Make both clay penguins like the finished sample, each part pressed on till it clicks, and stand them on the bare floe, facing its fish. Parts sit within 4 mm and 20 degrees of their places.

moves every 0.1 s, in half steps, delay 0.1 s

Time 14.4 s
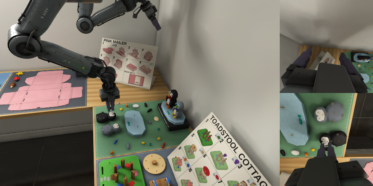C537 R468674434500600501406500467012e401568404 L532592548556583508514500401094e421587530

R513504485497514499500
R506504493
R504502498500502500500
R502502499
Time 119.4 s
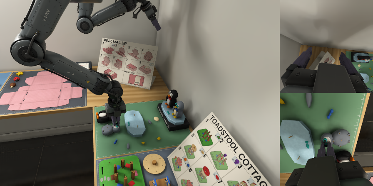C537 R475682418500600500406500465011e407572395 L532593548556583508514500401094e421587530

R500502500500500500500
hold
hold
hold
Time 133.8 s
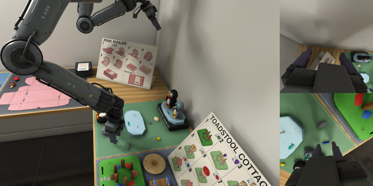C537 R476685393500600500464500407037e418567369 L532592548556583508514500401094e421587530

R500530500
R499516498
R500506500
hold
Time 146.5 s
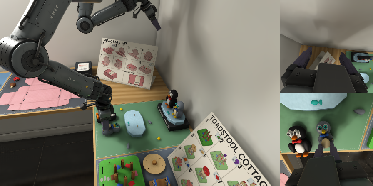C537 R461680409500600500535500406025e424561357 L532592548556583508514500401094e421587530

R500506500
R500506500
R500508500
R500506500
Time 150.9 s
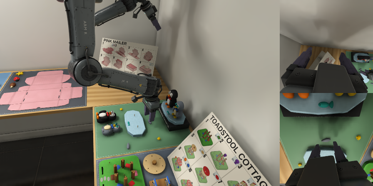C537 R519681428500600500541500409045e454585385 L532592548556583508514500401094e421587530

R500522500
R498544501
R498542501
R501528502
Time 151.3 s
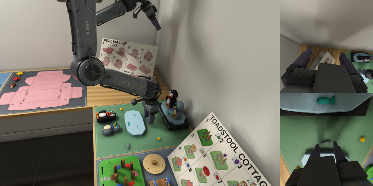C537 R519687429500600500541500409045e457585386 L532592548556583508514500401094e421587531

R500516500500502500500
R500506500
hold
hold
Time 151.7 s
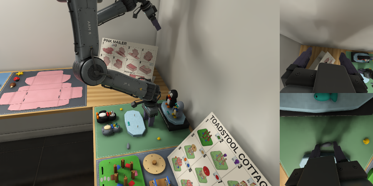C537 R518690429500600500541500409045e458585387 L532592548556583508514500401094e421587530

R500500500500500500460
R500500500500500500460
R500500500500500500460
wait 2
R500500500500500500461
hold
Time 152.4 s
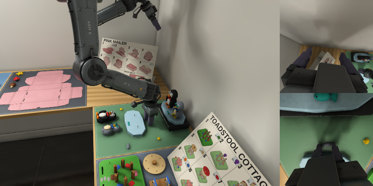C537 R518690429500600500541500409034e458585387 L532592548556583508514500401094e421587530

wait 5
R500486500
R499468498500498500500e490496487
R491442495500492500500e476492478
R477422489500482500500
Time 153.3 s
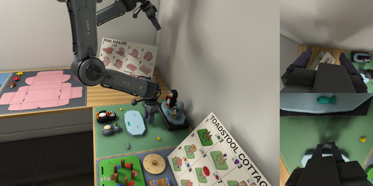C537 R518685429500600500542500409034e457585385 L532592548556583508514500401094e421587530

R445436473500454500500
R413462457501426502500
R398484448501414502500
R397496449500412500500
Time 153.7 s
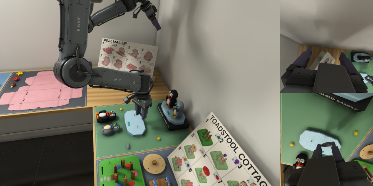C537 R504672421501600500575500434034e449579373 L532592548556583508514500401094e421587530

R395500450500412500500
R395502450501412502500
R402504451501416502500
R411504456500424500500
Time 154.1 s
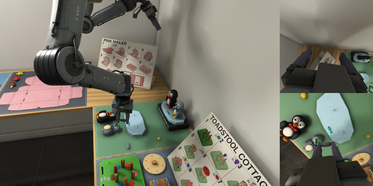C537 R479673409500600500600500503034e451559347 L532592548556583508514500401094e421587530

R432510468500442500500
R457518478500462500500
R481518491500480500500
R492514497
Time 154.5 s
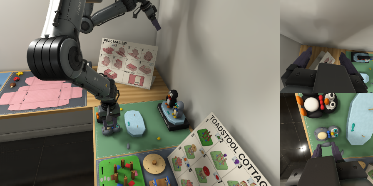C537 R468676403500600500594500535034e452555344 L532592548556583508514500401094e421587530

R498508501500498500500
hold
hold
hold
hold
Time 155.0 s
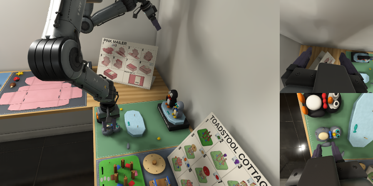C537 R468677403500600500594500535034e452555344 L532592548556583508514500401094e421587530

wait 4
R499514498
R497526499
R498522501
R500510500
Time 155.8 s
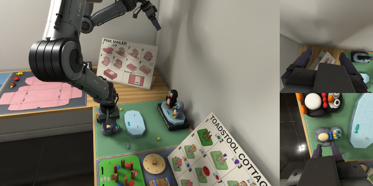C537 R468680403500600500594500535034e451558346 L532592548556583508514500401094e421587530

R501506497
R500506500
R501506502
R500506500
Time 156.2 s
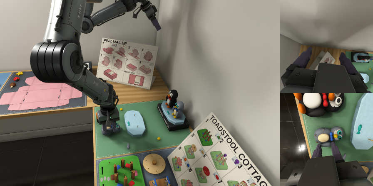C537 R468682403500600500594500535034e451558346 L532592548556583508514500401094e421587530

R499504498
hold
hold
R499506498
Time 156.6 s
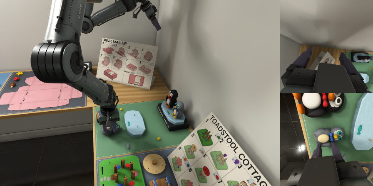C537 R468682403500600501594500535034e451558347 L532592548556583508514500401094e421587530

R499510498
R498512501
R498512501
R498514501
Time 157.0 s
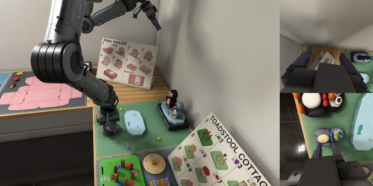C537 R468682403500600501594500535034e451559347 L532592548556583508514500401094e421587530

hold
hold
R498508501
R498502501498500501510
R498502501498500501505
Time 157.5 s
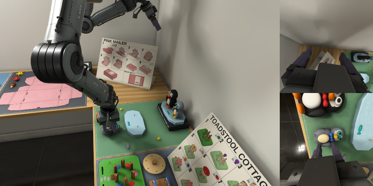C537 R468682403500600500594500535034e451559347 L532593548556583508514500401094e421587530

hold
hold
hold
hold
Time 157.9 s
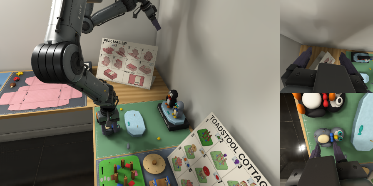C537 R468683403500600500593500535039e451559347 L532592548556583508514500401094e421587530

R500496500
R500486500
R502474499500506500500
R514468491500526500500
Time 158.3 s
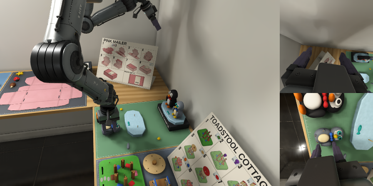C537 R468680403500600500594500535039e451558346 L532592548556583508514500401094e421587530

R525470484500550500506
R532480478500568500500
R537490476500580500500
R540496477500584500500
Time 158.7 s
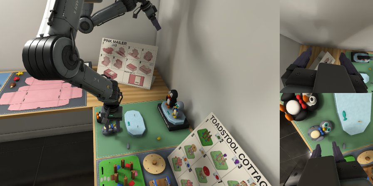C537 R474675400500600500600500494039e450554343 L532592548556583508514500401094e421587530

R540498477500584500500
R539500475500584500500
R539502475500584500500
R539502475500584500500
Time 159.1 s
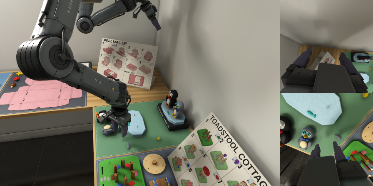C537 R484675394500600500570500429045e444556346 L532592548556583508514500401094e421587530

R540504477500582500500
R535508477500576500500
R533514480500568500500
R524520484500552500500
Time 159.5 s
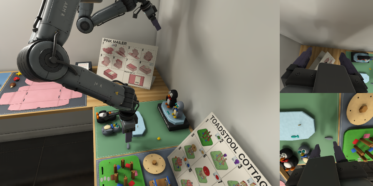C537 R491676389500600501525501403045e441560350 L532592548556583508514500401094e421587530

R515522491498534501500
R509518496497518499500
R506512499499506498500
R500506500
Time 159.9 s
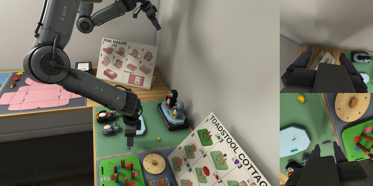C537 R494680388500600500502500400045e439565355 L532592548556583508514500401094e421587531

R499502498500500500500
hold
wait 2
R500522500500502500500
R497542499
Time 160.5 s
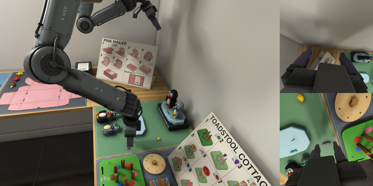C537 R494681387500600500502500400045e440566356 L532592548556583508514500401094e421587530

R499540503
R501530502
R502516499
R498506501
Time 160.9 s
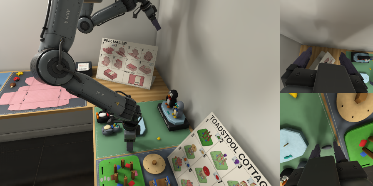C537 R494689387500600500501500400045e441569359 L532592548556583508514500401094e421587531

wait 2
R500500500500500500460
R500500500500500500460
R500500500500500500460
hold
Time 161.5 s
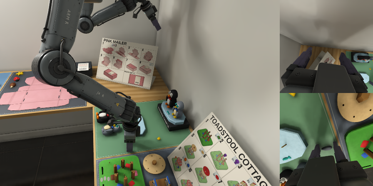C537 R494690387500600500502500400045e441569359 L532592548556583508514500401094e421587530

R502500499500500500460
hold
R500500500
hold
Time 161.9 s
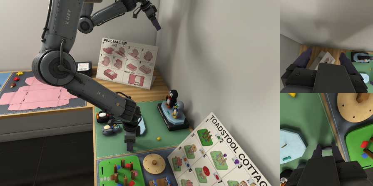C537 R494690387500600500502500400034e441569359 L532592548556583508514500401094e421587530

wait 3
R500486500
R498470501500498500500
R490446507500484500500
R482430517500466500500
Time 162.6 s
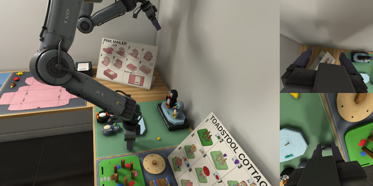C537 R493685388500600500504500400034e439566356 L532592548556583508514500401094e421587530

R468444531500442500500
R456468543500424500500
R450488550500414500500
R450496550501412502500
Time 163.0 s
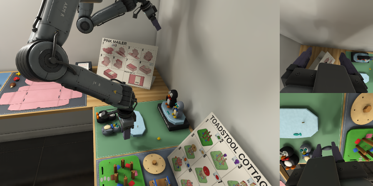C537 R487675394500600500542500409034e440559349 L532592548556583508514500401094e421587530

R452500549501414502500
R451500547500414500500
R451500547500414500500
R453500546500414500500
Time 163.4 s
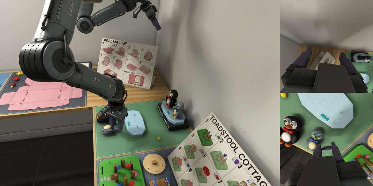C537 R474674406500600500593500463034e447558347 L532592548556583508514500401094e421587531

R455502545500418500500
R459504539500426500500
R468506531500444500500
R479508521500462500500
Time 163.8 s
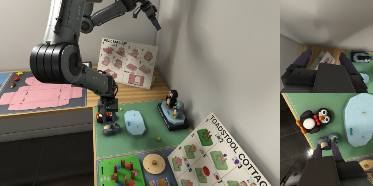C537 R465675415500600500598500521034e451561349 L532592548556583508514500401094e421587531

R488508512500478500500
R496506506500490500500
R496504502
R498502501
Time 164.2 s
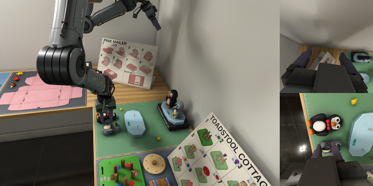C537 R463676417500600500594500535034e452562350 L532592548556583508514500401094e421587530

hold
hold
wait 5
R500514500500498500500
R500526500
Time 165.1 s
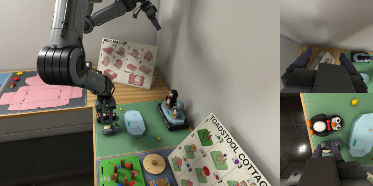C537 R462677417500600500594500535034e452563350 L532592548556583508514500401094e421587530

R500522500
R502512499
R502506499
R500506500
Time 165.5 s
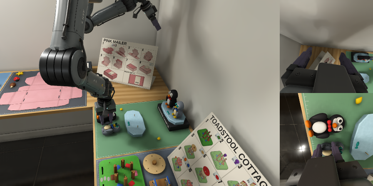C537 R462681417500600500593500536034e452564352 L532592548556583508514500401094e421587530

R500506500
R500506500
R500504500
hold
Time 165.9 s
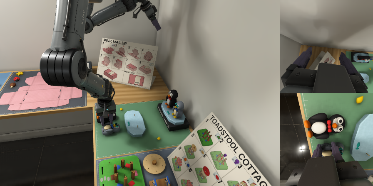C537 R462682417500600500593500535034e452565352 L532592548556583508514500401094e421587530

hold
R500506500
R499510498
R501512497
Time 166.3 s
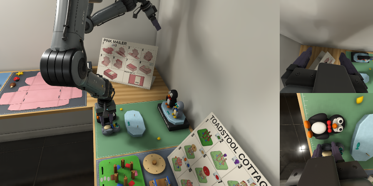C537 R462682418500600500594500535034e452565353 L532592548556583508514500401094e421587530

R501514497
hold
hold
R501508497
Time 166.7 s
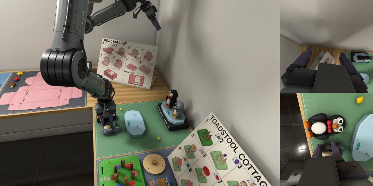C537 R462682418500600500593500535034e452565353 L532593548556583508514500401094e421587530

R501502497500500500510
R501502497500500500506
hold
hold
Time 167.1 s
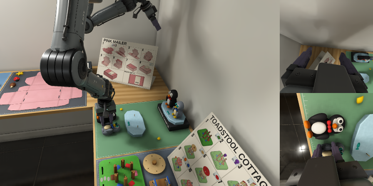C537 R463683417500600500593500535044e452565353 L532592548556583508514500401094e421587530

hold
hold
R500498500
R500486500
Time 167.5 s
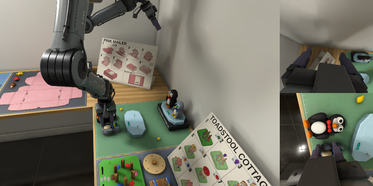C537 R463683417500600500593500535040e452565353 L532592548556583508514500401094e421587530

R502472504503500501500
R513466533511496506500
R527466571520492510484
R541478602531490514500
